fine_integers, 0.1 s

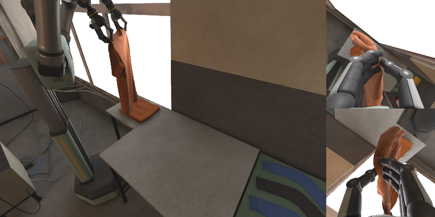R 409 -41 708, 40 -6 -92, -80 47 -38, 3, tips 0 -11 144, 23 8 146, 0 10 146, -23 9 146. L 569 246 712, 41 -5 -91, 79 -47 38, 0, tips 0 6 143, 23 -3 144, 0 -11 147, -23 -5 145. Base. Camera 294 -1173 924, 31 75 -59, 91 -41 -4
40853,-4092,70788,-14188,24073,-3681,321,0,-1080,14360,2303,833,14564,0,1011,14604,-2303,948,14586,56907,24596,71197,24491,14461,4860,14,0,645,14326,2303,-268,14395,0,-1139,14724,-2303,-524,14464,0,0,0

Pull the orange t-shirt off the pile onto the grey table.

41145,-4331,71949,-14344,23839,-3826,27,0,-920,14284,2303,811,14564,0,841,14536,-2303,951,14569,56611,24786,72264,24256,14671,5003,0,0,-24,14016,2303,-356,14479,0,-406,14448,-2303,-535,14439,2,-7,0
